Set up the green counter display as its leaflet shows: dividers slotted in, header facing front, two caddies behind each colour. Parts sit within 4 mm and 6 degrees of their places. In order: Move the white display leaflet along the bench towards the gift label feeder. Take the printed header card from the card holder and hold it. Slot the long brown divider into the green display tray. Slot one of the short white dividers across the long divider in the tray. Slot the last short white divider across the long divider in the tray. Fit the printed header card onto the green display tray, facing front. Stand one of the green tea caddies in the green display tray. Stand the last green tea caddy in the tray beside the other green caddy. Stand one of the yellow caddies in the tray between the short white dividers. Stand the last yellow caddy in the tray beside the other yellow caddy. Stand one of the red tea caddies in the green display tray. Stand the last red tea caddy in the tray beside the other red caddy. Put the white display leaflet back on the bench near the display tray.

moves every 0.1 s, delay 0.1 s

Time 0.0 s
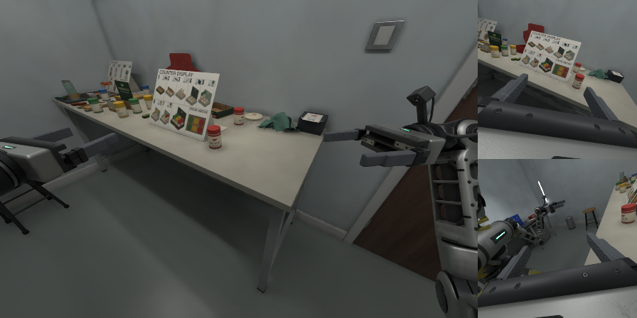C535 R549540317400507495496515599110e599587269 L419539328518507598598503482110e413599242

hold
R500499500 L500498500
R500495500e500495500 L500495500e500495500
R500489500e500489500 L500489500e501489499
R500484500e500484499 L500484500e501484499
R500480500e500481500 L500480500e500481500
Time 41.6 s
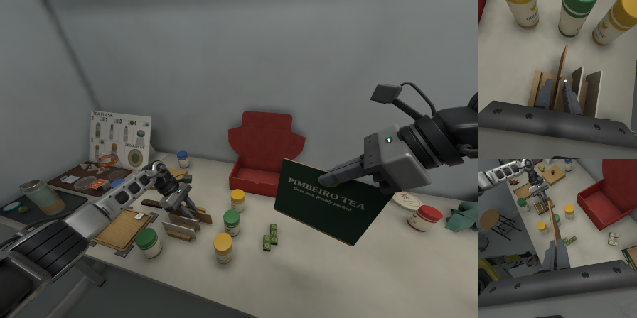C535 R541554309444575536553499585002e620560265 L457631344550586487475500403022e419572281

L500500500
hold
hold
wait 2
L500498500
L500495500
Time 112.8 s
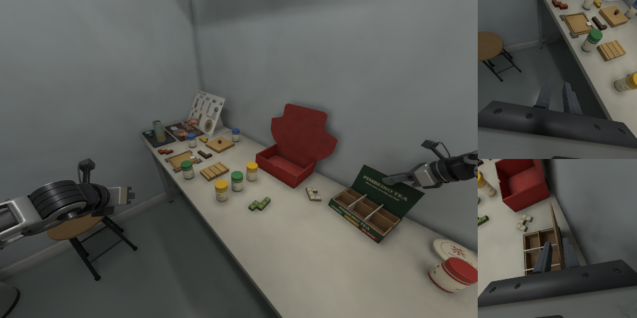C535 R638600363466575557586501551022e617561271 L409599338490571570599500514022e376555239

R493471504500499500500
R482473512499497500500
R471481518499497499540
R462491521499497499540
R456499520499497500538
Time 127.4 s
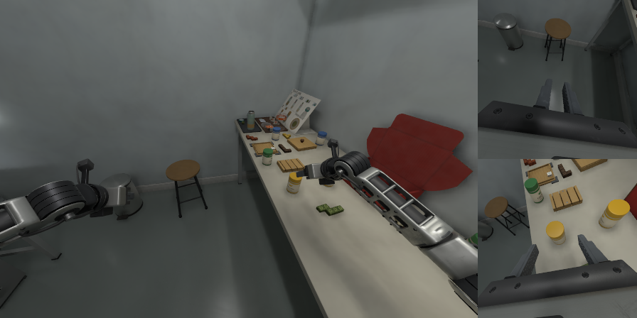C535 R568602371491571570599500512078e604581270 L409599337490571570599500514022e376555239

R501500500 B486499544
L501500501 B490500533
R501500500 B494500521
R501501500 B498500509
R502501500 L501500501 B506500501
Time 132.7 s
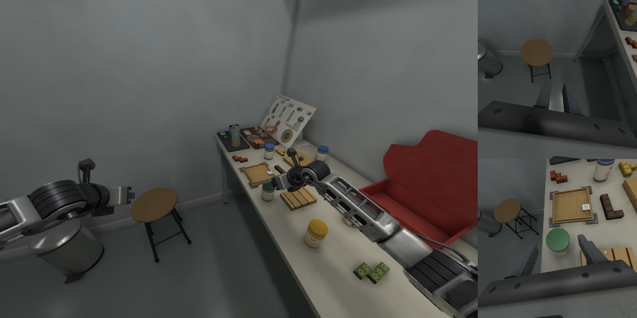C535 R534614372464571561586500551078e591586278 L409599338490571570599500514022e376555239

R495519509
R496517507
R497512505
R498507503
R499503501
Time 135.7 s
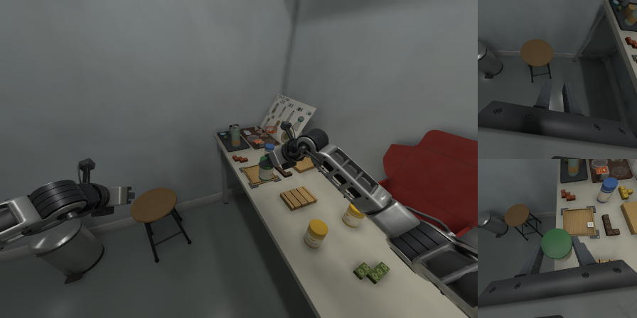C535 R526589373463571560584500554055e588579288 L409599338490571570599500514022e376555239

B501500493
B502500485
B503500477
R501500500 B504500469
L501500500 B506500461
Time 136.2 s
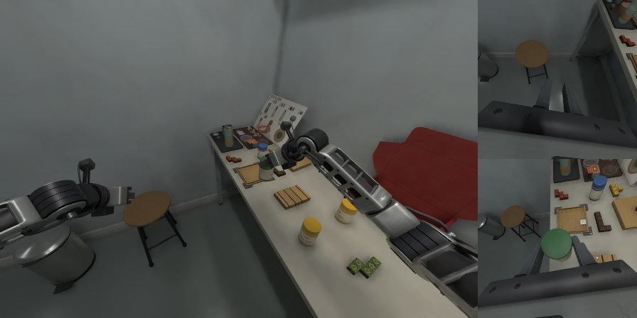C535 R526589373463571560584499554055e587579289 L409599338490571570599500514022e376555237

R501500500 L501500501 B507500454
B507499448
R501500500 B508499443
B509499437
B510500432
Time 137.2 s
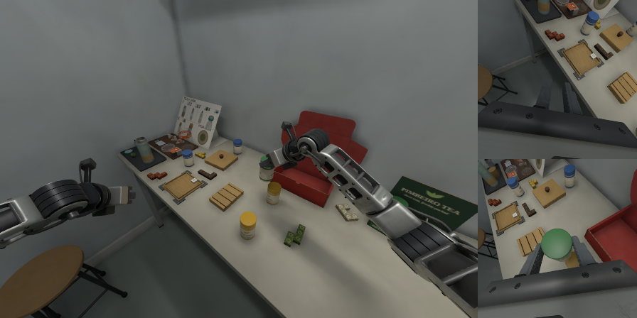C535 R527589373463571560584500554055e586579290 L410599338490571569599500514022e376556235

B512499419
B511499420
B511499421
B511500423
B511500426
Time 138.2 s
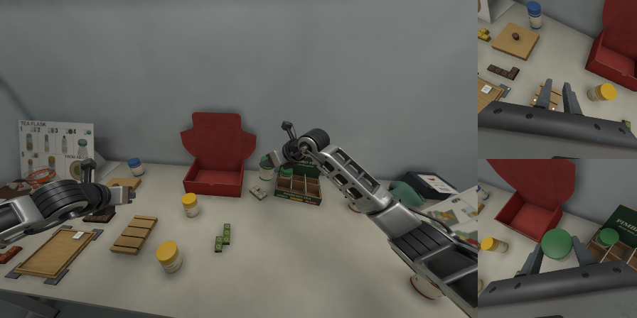C535 R527589373462571560584500554055e588579288 L410599338490571569599500515022e376556240

B506500458
L499499499 B505500465
R499500500 B504500472
B503500480
R499499500 B502500488
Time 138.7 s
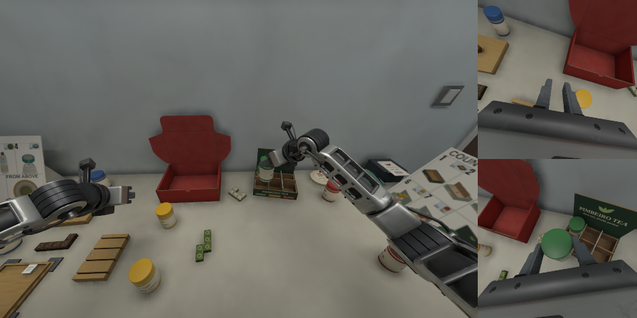C535 R526589373462571560584500554055e588579289 L409599338490571569599500515022e376556238

R499499500 L499500499
hold
hold
hold
R500500500
R497502500
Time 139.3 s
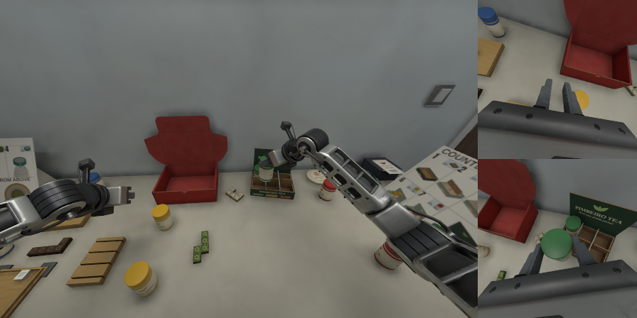C535 R526589373463571560584499554055e588579288 L409599338490571570599500514022e376555239

R493505499
R491508499500499500500
R490508499
R490507498
R492506499
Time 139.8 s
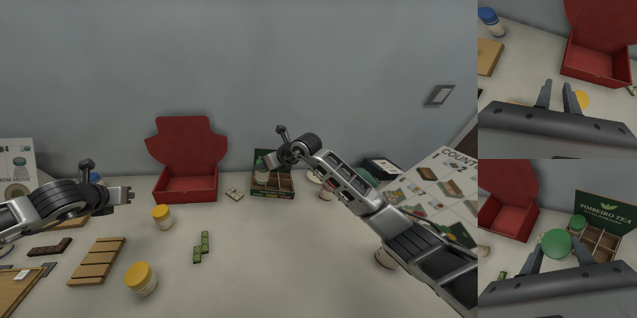C535 R522593372462571559584500554055e586580288 L409599338490571569599500514022e376555239

R496503500500499500500
hold
hold
R501500505
R502500512
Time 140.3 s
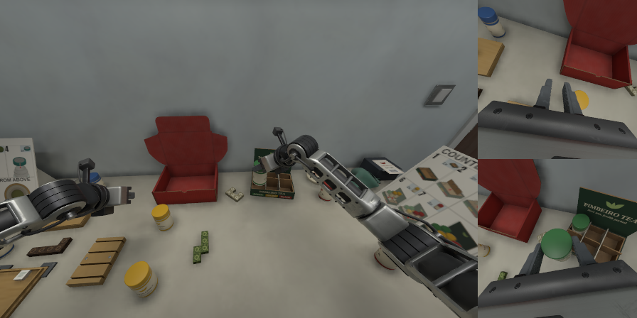C535 R520594372462571559583500555055e585581288 L409599338490571570599500514022e376555239

R503501521
R504504527
R504510526501501500500
R503516520
R502521511
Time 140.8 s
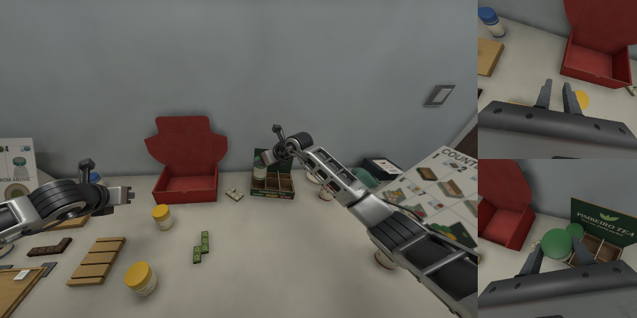C535 R522597384462571559584499555055e580578293 L409599338490571570599500514022e376555239

R501523505500500501500
R500520501
R500515500
R500509500
R501505499
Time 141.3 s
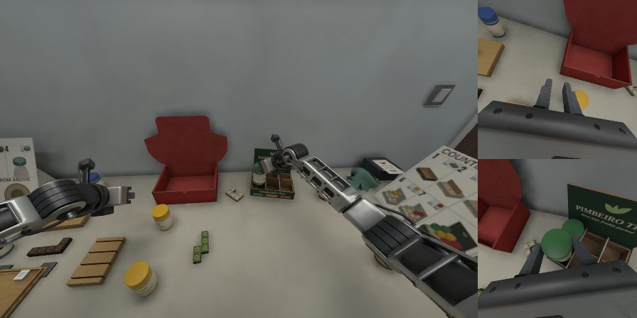C535 R522608387461571559584500555055e578581292 L409599338490571570599500514022e376555239

R501502499
hold
R500500500
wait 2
R500503500
R500508500
R500515500
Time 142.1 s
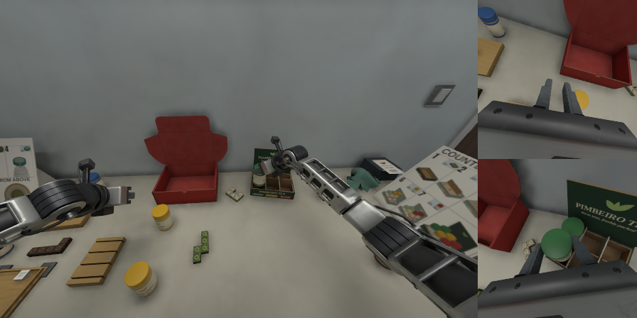C535 R522610387461571559584500555055e578581291 L409599338490571570599500514022e376555239

R499520500
R499521500
R500518500
R501512500
R500507500500500500510
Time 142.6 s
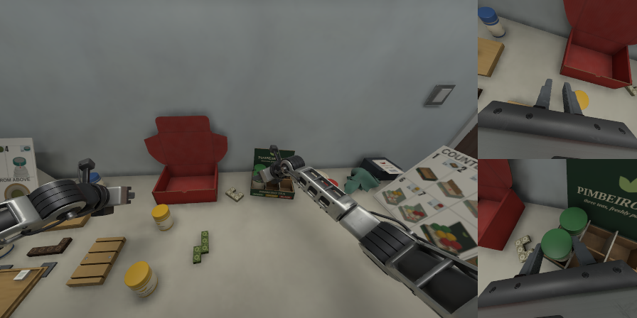C535 R522619387461571559584500555055e576583290 L409599338490571569599500514022e376555239

R500503500500500500505
hold
hold
hold
hold
R500495500 L500493500
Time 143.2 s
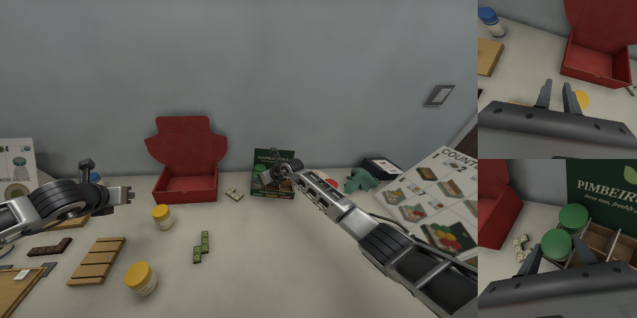C535 R522621387461571559584500555060e576584290 L409599338490571570599500514022e376555239

R500489499 L500485500
R497481495500498500500 L500473500
R492476490500495500500 L500463500
R481476481500491500500 L500459500
R470481474500489500518 L500461500
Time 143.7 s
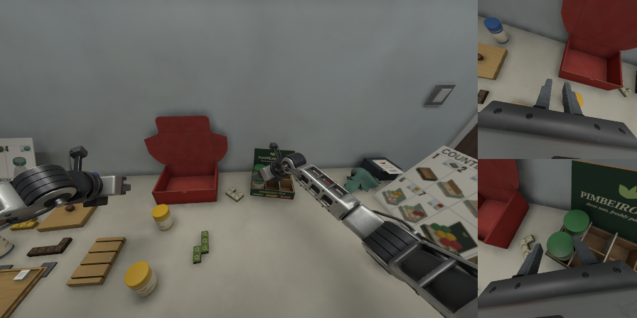C535 R521613384459571558582500558060e578582290 L409588338490571570599500514022e375552240

R460488472500490500500e492506499 L500470500
R454492472500491500500e484507500 L500481500
R452495473500492500500 L499492500
R451496475499492500500 L500498500
R451498475499493500500
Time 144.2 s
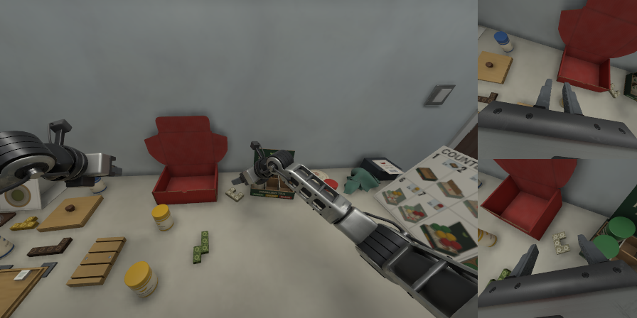C535 R496606368449571549569500572078e571585290 L409574338490571569599500514022e375549241

R451498476500494500500
R451500476500494500500
R451501476500493500500
R451502476500493500500
R451503476500494500500
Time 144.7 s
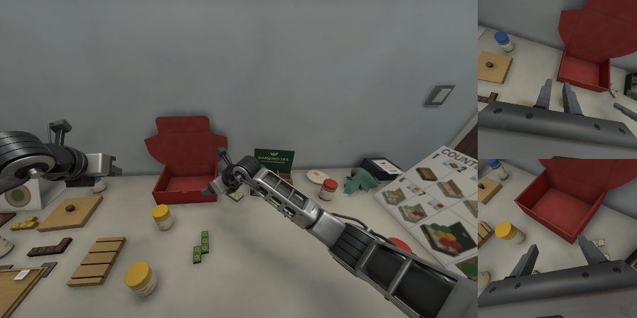C535 R472606355444571543560500580078e559586291 L409574338490571570599500514022e375549241

R451504476500494501500
R452505476500493501500
R455506476500493500500
R458507478500494500500e469499493
R469506483500495500500e476499494
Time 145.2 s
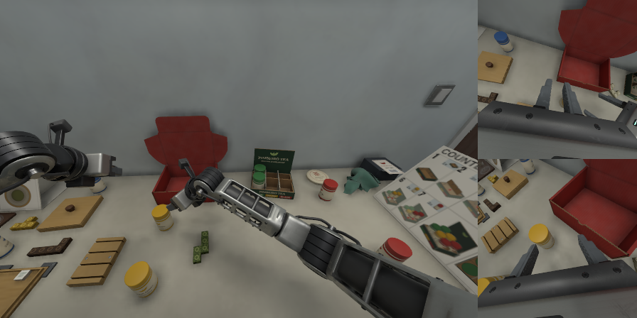C535 R443609341438571534549500587078e538585289 L409574338490571569599500514022e375549241

R481504489500497500500e488496500
R491502495e496496503
hold
hold
hold
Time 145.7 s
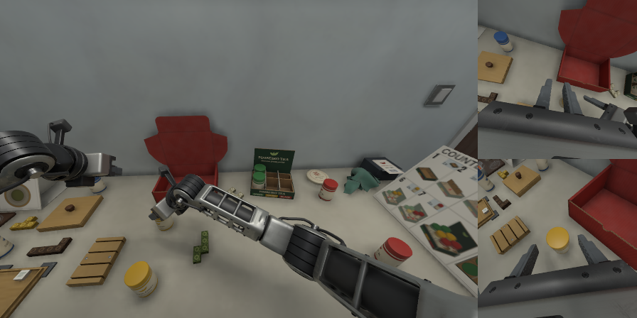C535 R435610336437571532545500589078e535584289 L409574338490571570599500514022e375549241

R498503501
R496507502
R493512503e495496501
R491517504e494493504
R491518505e492494502
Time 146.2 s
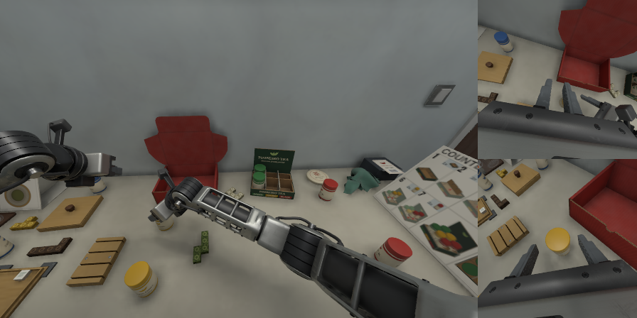C535 R432616338437571532545500589078e532582290 L409574338490571570599500514022e375549241

R492517504e492495501
R494512502e495494502
R498507502e499495503
hold
R500501500
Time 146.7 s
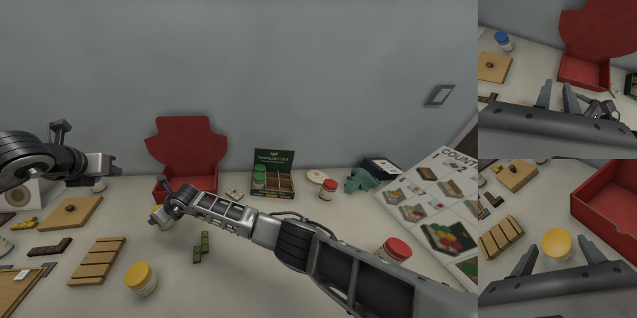C535 R430621339437571532545500589078e530580291 L409574338490571570599500514022e375549241

hold
R500500500500499500473
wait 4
R500500500500500500495
hold
hold
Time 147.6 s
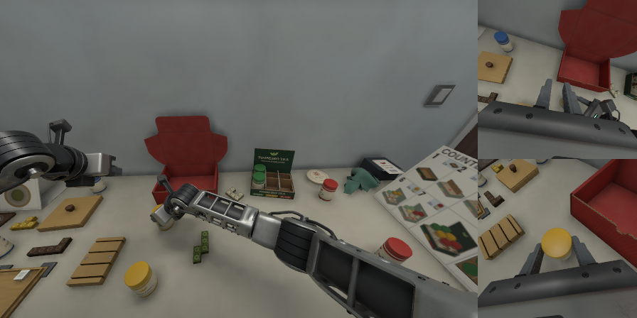C535 R430621339437571532545500589055e530580291 L409574338490571570599500514022e375549241

R500494500
R500486500
R501475500500501500500
R504467500
R514466502500504500500
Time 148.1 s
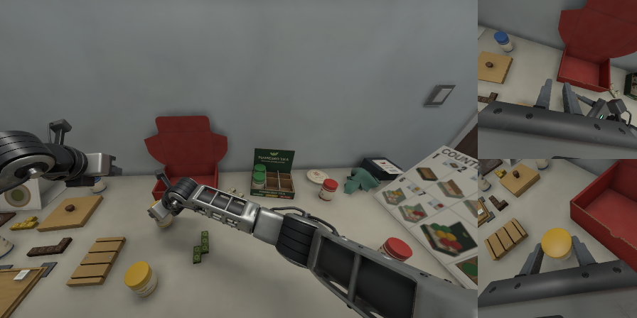C535 R431611339437571532546500589055e532578294 L409574338490571570599500514022e375549241

R524470504500506500500
R536476509500508500500
R544482513500508500500
R548487517500507500500
R549489520500507500500
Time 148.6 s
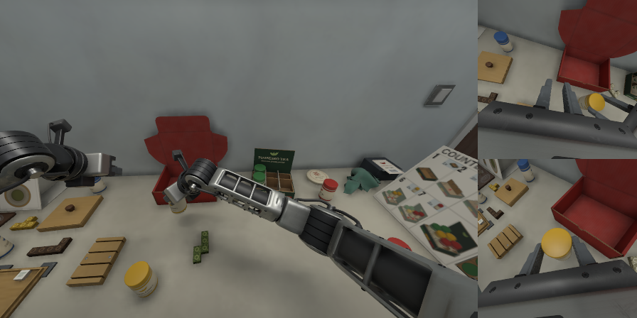C535 R448600344442571540556500583055e544578297 L409574338490571570599500514022e375549241

R549491521500506500500
R548492521500505500500
R548492522500505500500
R548492522500505500500
R548493522500505500500
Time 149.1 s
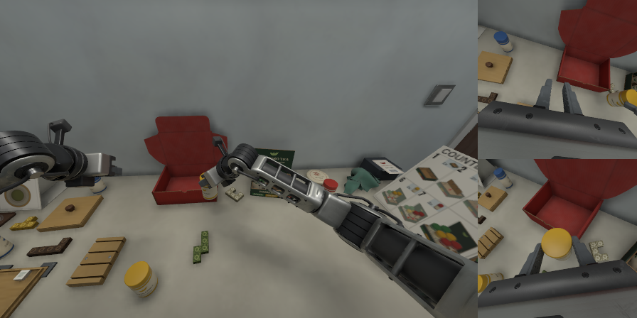C535 R475594356446571546565500576055e564577298 L409574338490571570599500514022e375549241

R548494523500505500500
R548495523500505500500
R548495523500505500500
R548496524500506500500
R548497524500506500500
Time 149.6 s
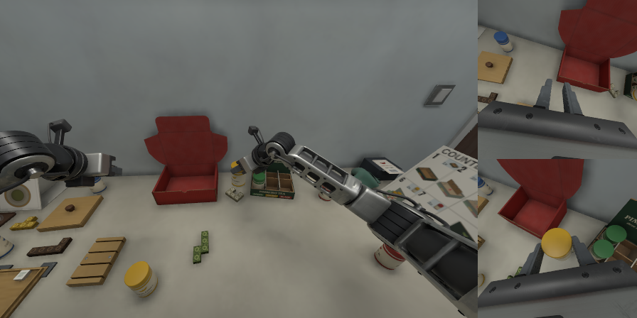C535 R504591370451571551573500568055e583572296 L409574338490571570599500514022e375549241

R548498524500506500500
R548499524500507500500
R545502522500508500500
R539504520501509500500
R529506515501508499500
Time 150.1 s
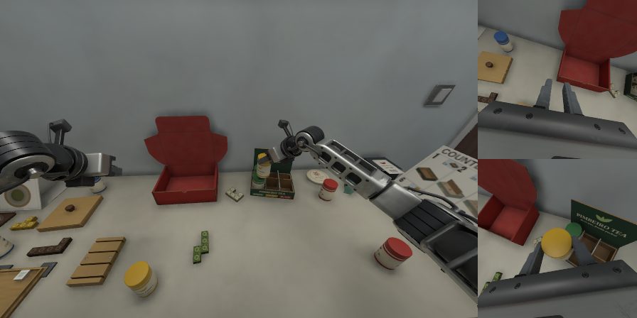C535 R527591382458571557581501559055e590569293 L409574338490571570599500514022e375549241

R517505509500505500500
R507503503500503500500
R502501500
hold
R500500500
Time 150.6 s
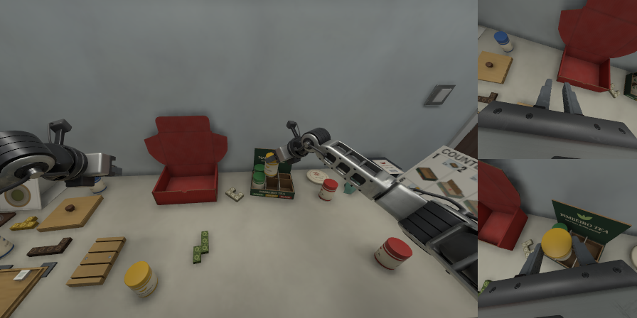C535 R534593385462571560585500553055e592569292 L409574338490571570599500514022e375549241

R500500501
R502500505
R505500511
R508501520
R510503527
R510509526
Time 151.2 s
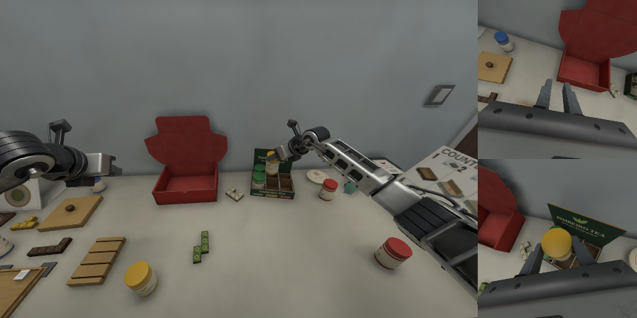C535 R537594392462571560584500554055e588567296 L409574338490571570599500514022e375549241

R508516520500500500500
R505521512
R502523505
R500521501
R500516500
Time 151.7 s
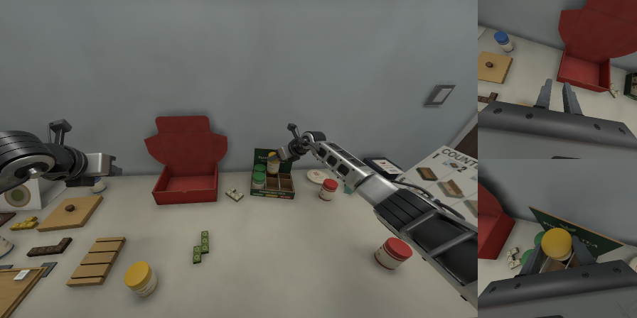C535 R539604400462571560584500554055e582569298 L409574338490571570599500514022e375549241

R500510500
R500505499
R500502499
hold
hold
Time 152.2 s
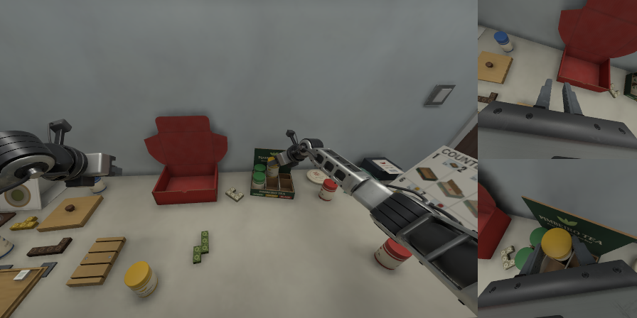C535 R539608400462571560584500554055e582570298 L409574338490571570599500514022e375549241

hold
R500503500
R500508500
R500515500
R500520500
R500520500
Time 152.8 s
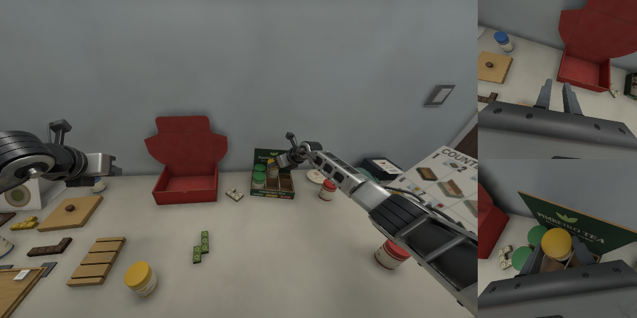C535 R539612400462571560584500554055e581571298 L409574338490571570599500514022e375549241

R500518500
R500512500
R500507500500500500510
R500503500500500500505
hold
